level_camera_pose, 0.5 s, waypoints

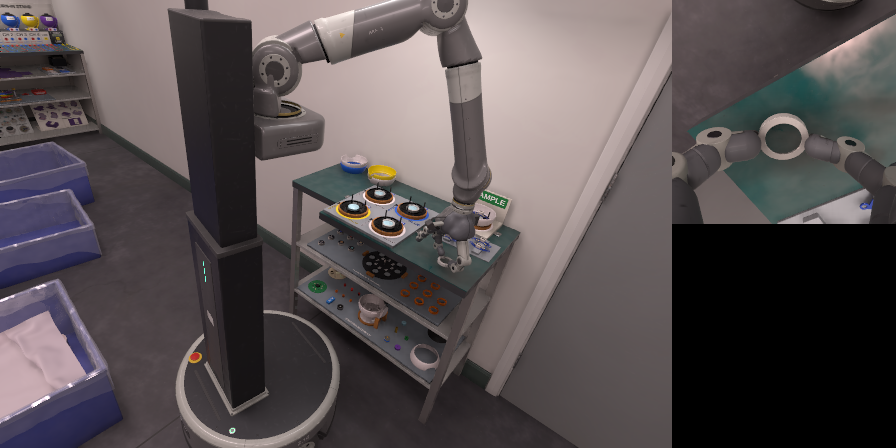R 385 643 878, 1 100 1, -28 0 96, 37, tips 0 -32 158, 30 115 165, 0 28 160, -30 115 165. Base. Camera 674, 5 53 85, 100 -9 0
R596661470501600501472500596037t500500500i500500500m500500500r500500500 B500500500

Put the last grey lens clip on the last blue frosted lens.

R574651494501600500459500591022t500503499i500496503m500497499r500499501
